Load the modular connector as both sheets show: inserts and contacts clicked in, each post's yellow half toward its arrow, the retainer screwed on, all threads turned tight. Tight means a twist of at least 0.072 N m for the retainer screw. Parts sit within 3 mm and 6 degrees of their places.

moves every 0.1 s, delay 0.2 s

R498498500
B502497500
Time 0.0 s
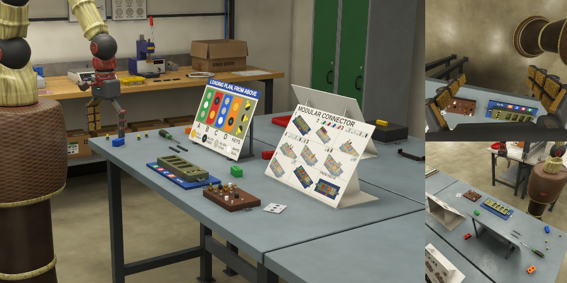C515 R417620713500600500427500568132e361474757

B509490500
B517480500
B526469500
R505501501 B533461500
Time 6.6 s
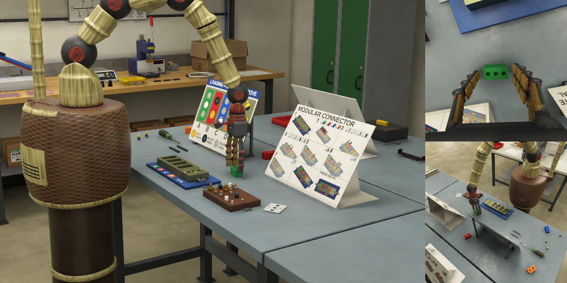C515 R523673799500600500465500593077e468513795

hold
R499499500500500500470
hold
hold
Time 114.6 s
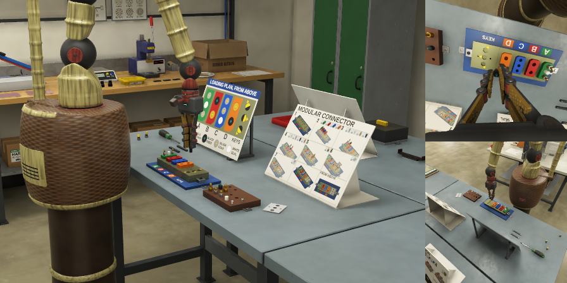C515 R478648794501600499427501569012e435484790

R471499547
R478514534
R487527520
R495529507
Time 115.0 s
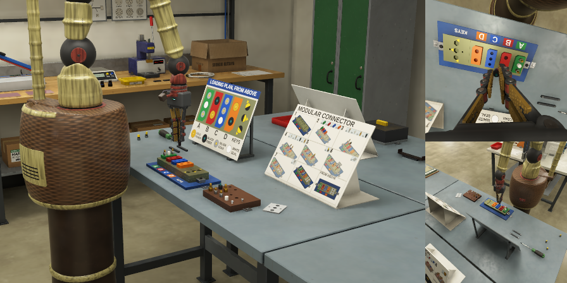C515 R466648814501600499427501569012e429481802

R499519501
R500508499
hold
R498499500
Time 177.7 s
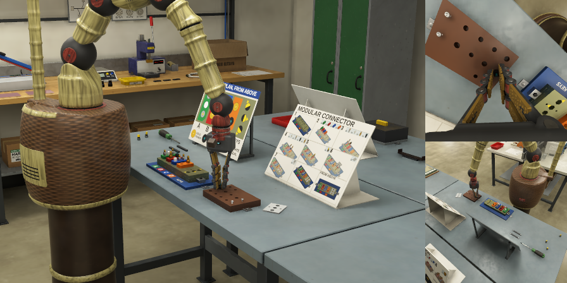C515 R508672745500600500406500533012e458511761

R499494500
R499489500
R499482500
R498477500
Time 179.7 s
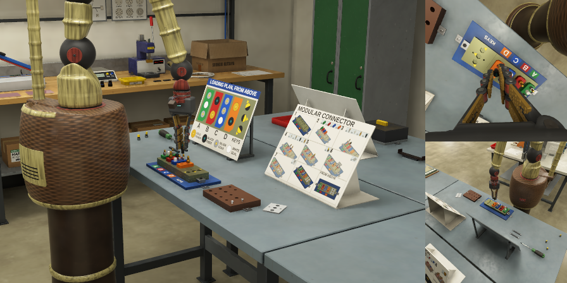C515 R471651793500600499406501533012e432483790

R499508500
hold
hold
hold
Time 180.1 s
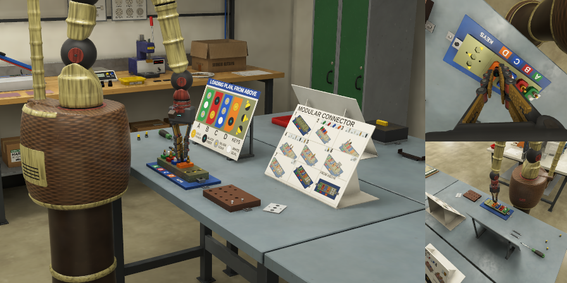C515 R471659794500600500406500534012e439490791

hold
R500501499
R499503499
R498504500
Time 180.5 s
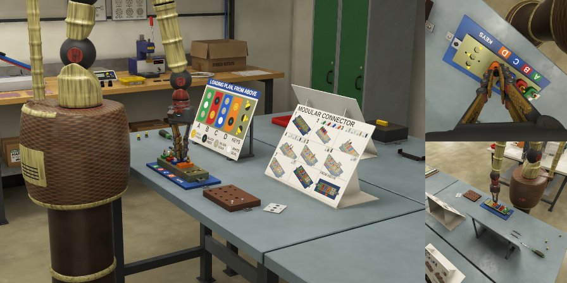C515 R471659794500600500406500533012e438490792

R498503500
R498503500
R499504500
R498505500
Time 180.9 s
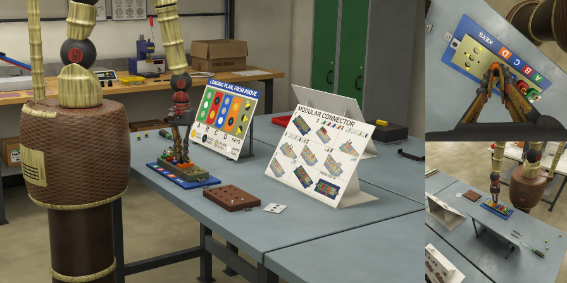C515 R471661794500600500406500533012e440491792

R499505500
R498504500
R498504500
R498504500
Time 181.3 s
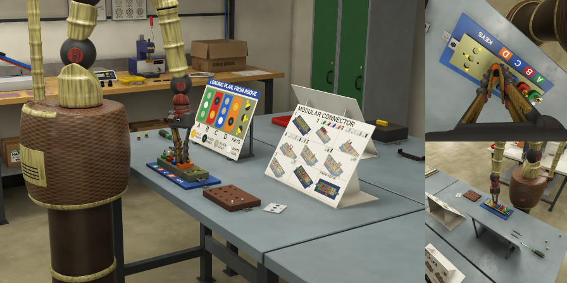C515 R471663794500600500406500533012e442493792

R499504500
R499506500
R499508500
R498508500
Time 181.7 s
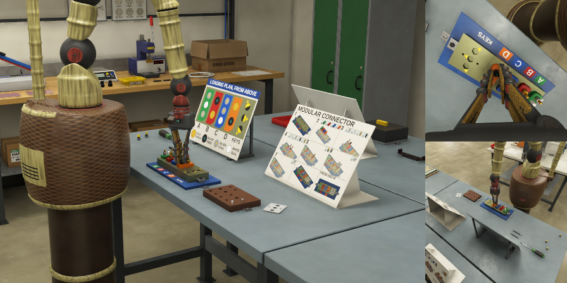C515 R471664794500600500406500533012e443494792

R500499500
R499499500
hold
hold
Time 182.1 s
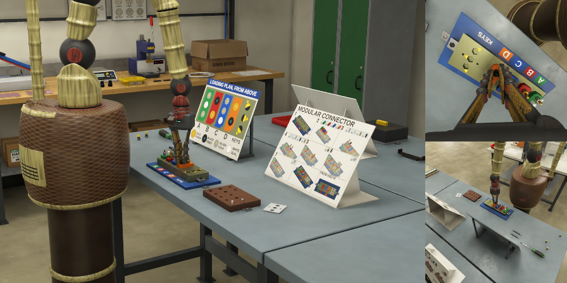C515 R471665794500600500406500533012e443495792

hold
hold
R499499500500500500510
R498499500500500500508
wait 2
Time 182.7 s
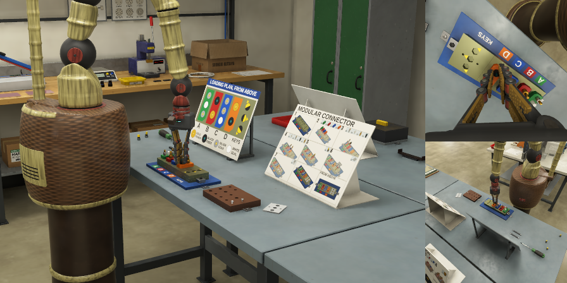C515 R471665794500600500406500533012e443494792

hold
R499498500
hold
hold
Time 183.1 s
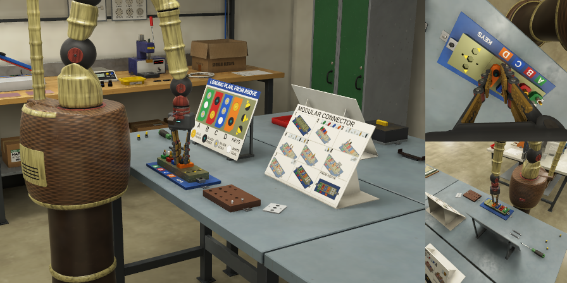C515 R471665794500600500406500533020e443495792

R499493500
R498486500500500500505
R498476502
R496471506500501500500
R492472522499502500500
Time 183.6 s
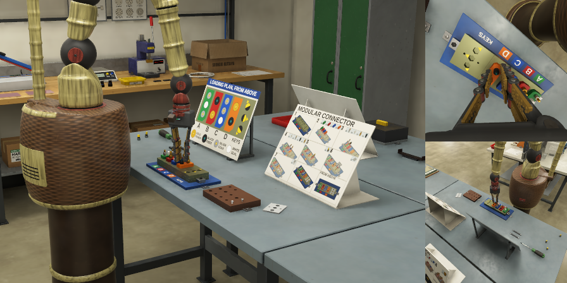C515 R471661794500600500406500533020e441493792

R486480538499503500500
R482492551500503500500
R481501555501503500500
R481505556501503501500
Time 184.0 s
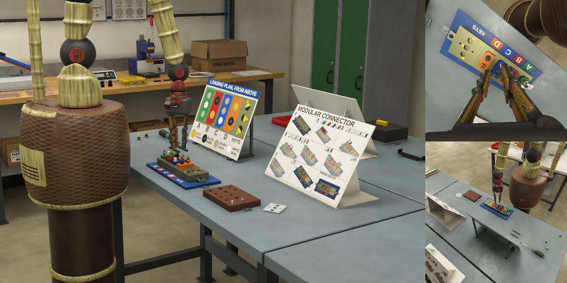C515 R467652805501600499407501536025e432485797

R481505556501503501500
R480505556501504500500
R479506556501504500500
R480506556502504500500
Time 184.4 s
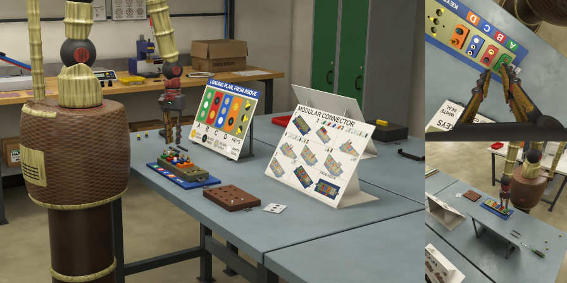C515 R460654828500600498408501540025e429485811

R481505557502504501500
R481505556502504501500
R481505556501503501500
R481506556501503500500
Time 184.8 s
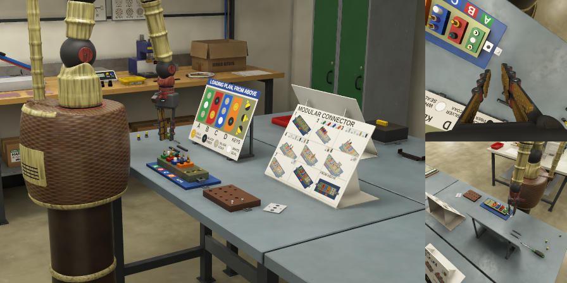C515 R451656851501600499411501546025e424488826

R481505557502504500500
R481505556502504501500
R481505555501504501500
R482506555501504501500
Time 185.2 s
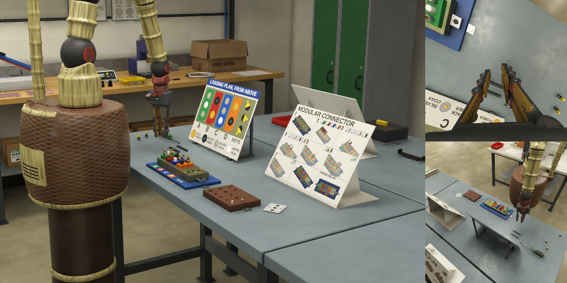C515 R443659874501600499413502550025e419492840

R482505556502504500500
R482505556502503500500
R481505556501503501500
R481505555501504501500
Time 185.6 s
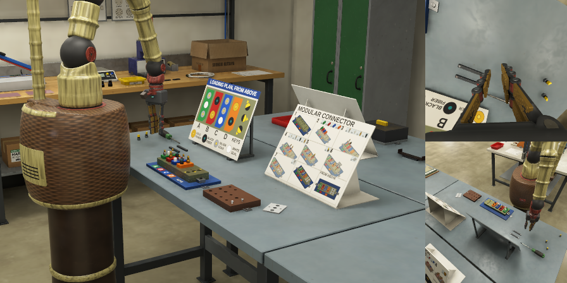C515 R436661898501600499416501555025e413498853

R482505556
R482505555501503500500
R482505555501503500500
R483504551501503500500
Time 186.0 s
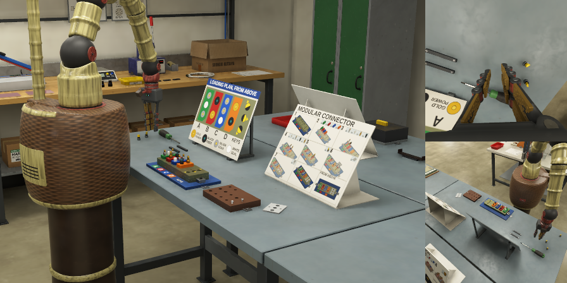C515 R428664921500600499419501558025e408506865

R485503545502502501500
R489502532502502501500
R493501519
R497499508
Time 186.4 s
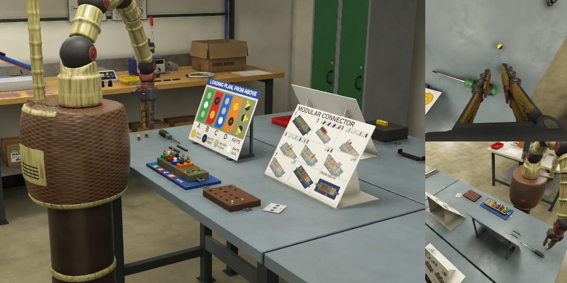C515 R421666941500600499421501561025e403515875

R499498501501500500500
hold
hold
hold
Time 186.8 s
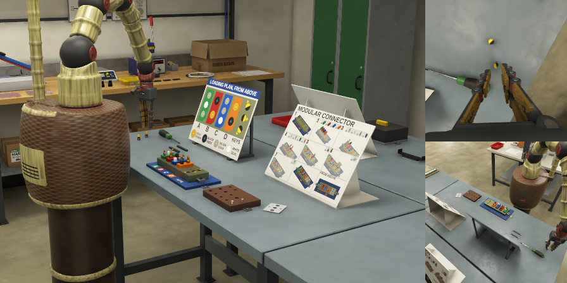C515 R419667945500600499421500562025e402517878

hold
R501499498
hold
R501498498
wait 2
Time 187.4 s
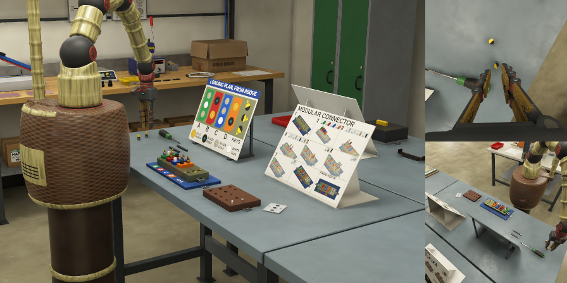C515 R420667945500600500421500562025e402518878

hold
R499502498
R499507498500499500500
R498514498
R498517499
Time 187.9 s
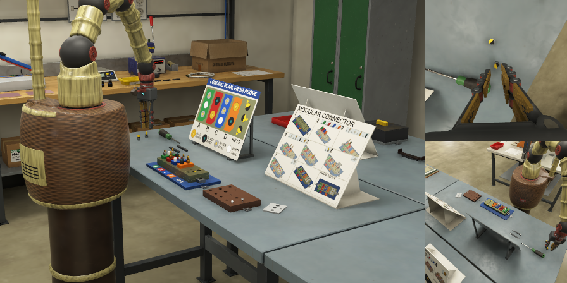C515 R419668945500600500421500562025e402518878

R499516498
R500511498
R500505498
hold
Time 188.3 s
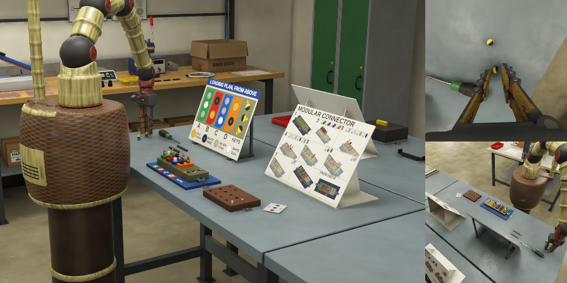C515 R419675945500600499421500561025e402523880

hold
R500498498501499500475
hold
R500498498500500500500
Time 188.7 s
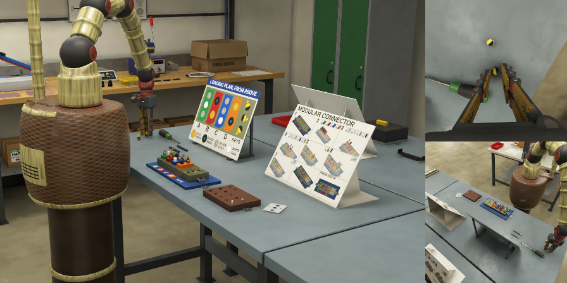C515 R419676945500600499421500561025e402524880

hold
hold
hold
hold
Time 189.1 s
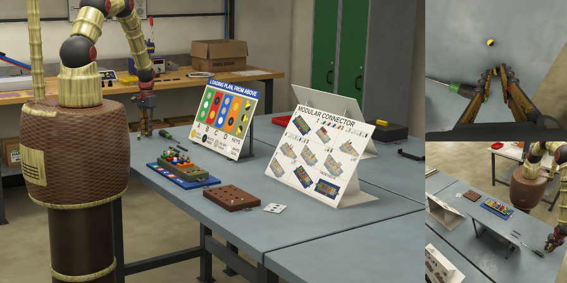C515 R419676945500600500421500561017e402524880

R500498499
hold
hold
hold
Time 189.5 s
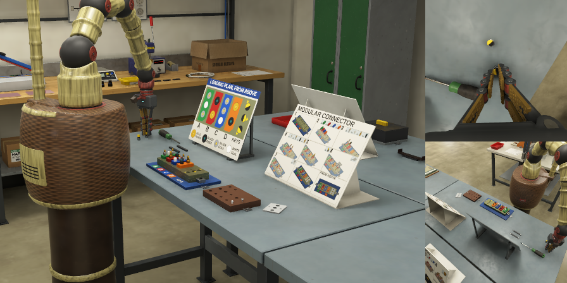C515 R419676945500600500421500561011e402524880

hold
R500496498
R500493498
R500486499500499500500
R501480497500497500500
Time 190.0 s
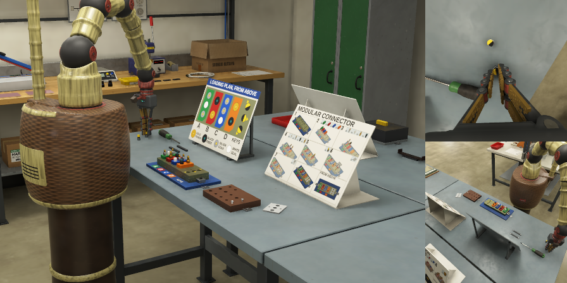C515 R419675945500600500421500561011e402524880

R504472487500495500500
R509469474500493500500
R515475461500489500500
R520486451499487500500
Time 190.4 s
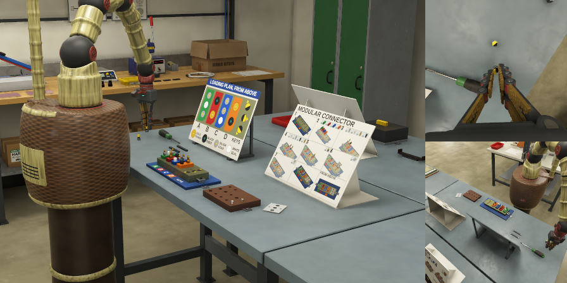C515 R420667942500600500418500557011e402518877

R521494446499487500500
R521495447499487500500
R521495447499487500500
R521495447499487500500
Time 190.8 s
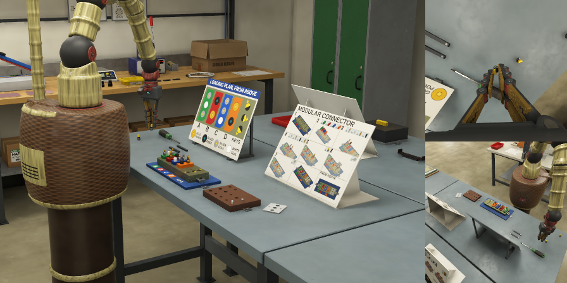C515 R428662922500600501409500541011e406507867

R521495446499487500500
R521494446499487500500
R521494446500486500500
R521495446500486500500
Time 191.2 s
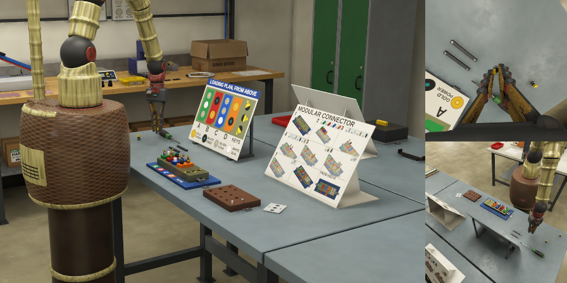C515 R437660901500600500403500523011e413500856

R521496446499486499500
R521495447499486499500
R521495447499485499500
R521495447499485500500
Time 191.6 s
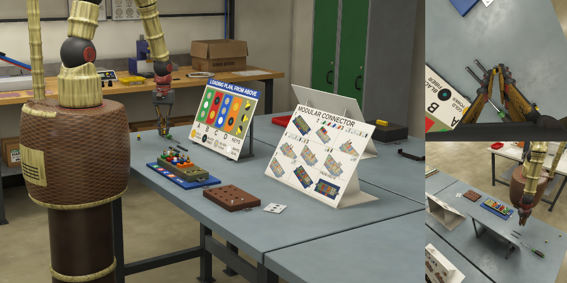C515 R446659879500600501400500503011e419495844

R522494447499486500500
R522494447499486499500
R521495446499486499500
R521495446499485499500
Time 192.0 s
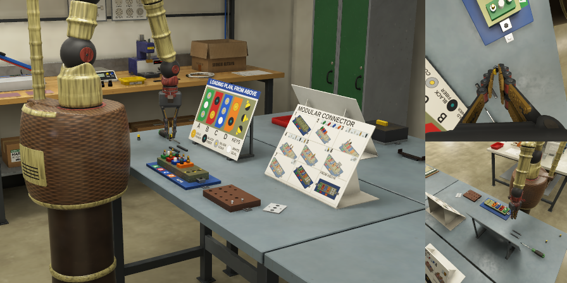C515 R456657858500600501402500483011e425491832

R521495447499486500500
R522495447499486500500
R522495447499486499500
R522495447499486499500
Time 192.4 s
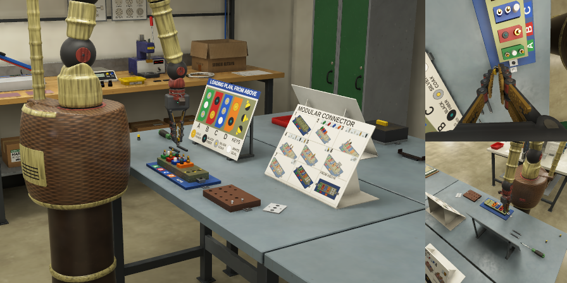C515 R465655836499600501407500463011e431489819

R521495447499487499500
R521495447499487500500
R521495447499488500500
R522495448499488499500
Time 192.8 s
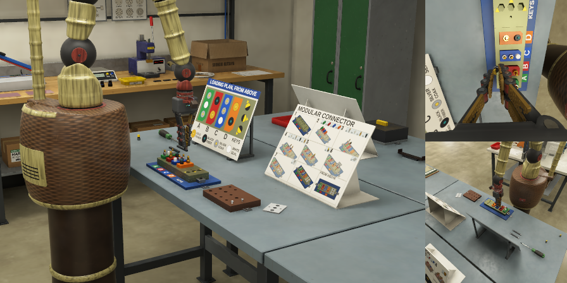C515 R474654814500600501416501445011e436487805

R522496448498488499500
R520499450498487499500
R514513464499489500500
R508527480499492500500
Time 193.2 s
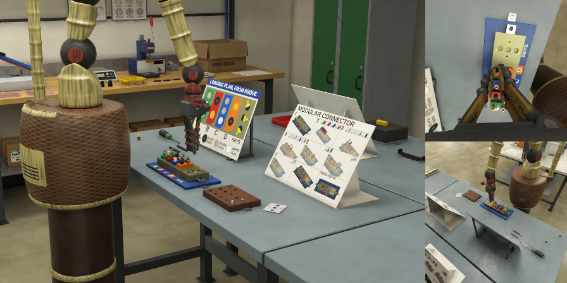C515 R483653793500600501427501431011e439488792

R503528492498495499500
R501519498499497499500
R499508501
hold
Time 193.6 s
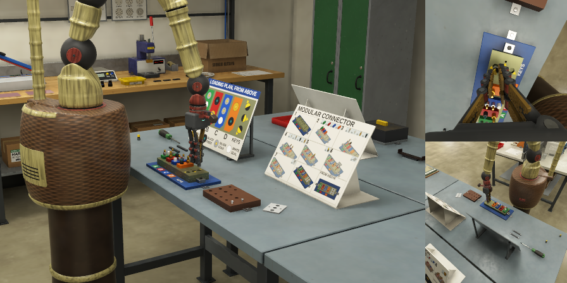C515 R486663785500600500435500424011e447495786

hold
hold
hold
hold
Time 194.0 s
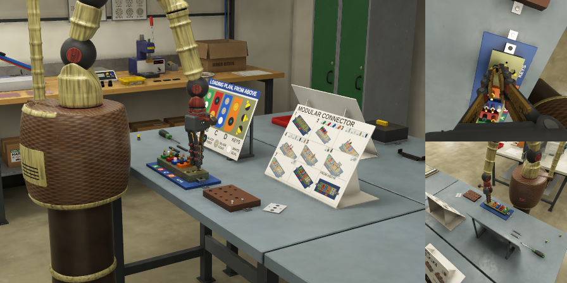C515 R486664785500600500435500424011e448497786

hold
R498498501
R498498501
hold
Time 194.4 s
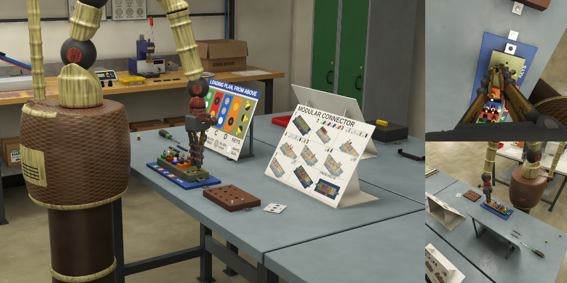C515 R486664785500600500435500424011e448497786

hold
R499499500
R499501500
R499503500
R499504500
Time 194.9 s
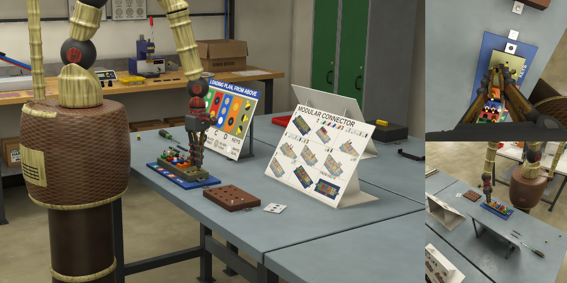C515 R486664785500600500435500424011e448497786

R499504500
R498504500
R499504500
R499506500
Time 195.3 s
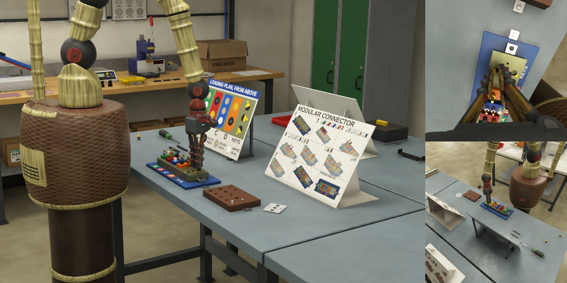C515 R486666785500600500435500424011e450499786

R500506500
R499504500
R498498500
R499498500
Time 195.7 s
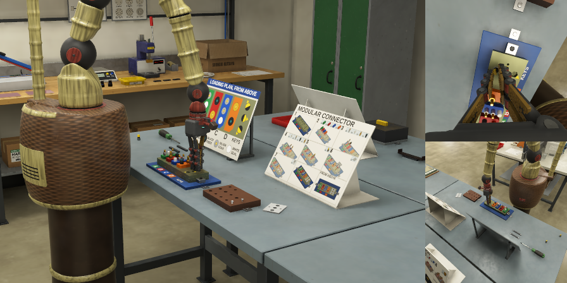C515 R486668785499600500435500424011e451500786

hold
hold
hold
hold
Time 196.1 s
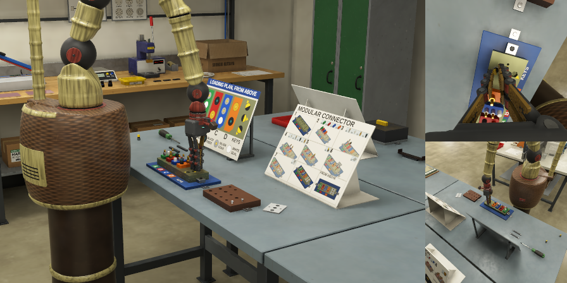C515 R486668785500600500435500424011e451500786

R499498500500500500510
R499498500500500499507
hold
hold
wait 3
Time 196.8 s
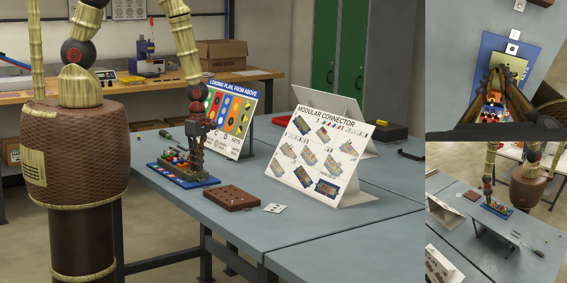C515 R486668785500600500435500424017e451500786

hold
R499499500
R499498500
R499496500
R499493500
R499489500
R498485500500500500507
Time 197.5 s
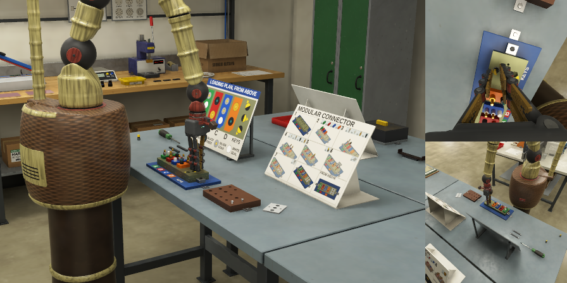C515 R486668785500600500435500424018e450500786

R497476501500502500500
R494467504500505501500
R487465516500510500500
R475471530500514500500
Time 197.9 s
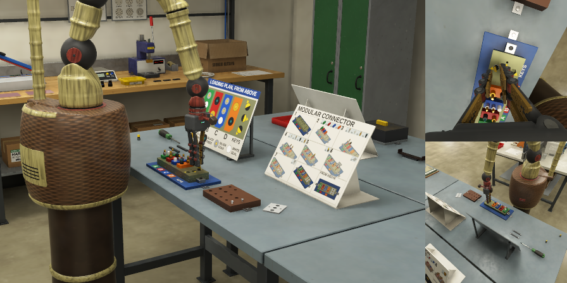C515 R486662785500600500435500424018e447495786

R467485541500515500500
R464497545500515501500
R463505547500515501500
R463505547501515501500
